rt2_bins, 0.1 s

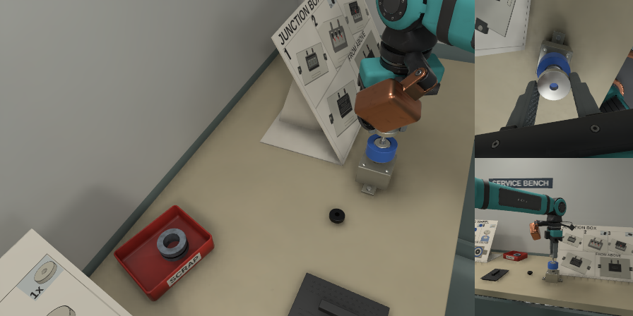R 407 -371 135, 0 0 -100, -97 -26 0, 40. Camera 470 150 566, 28 -65 -71, -95 -29 -11

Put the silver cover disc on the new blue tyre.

0 128 128 124 128 128 128 183
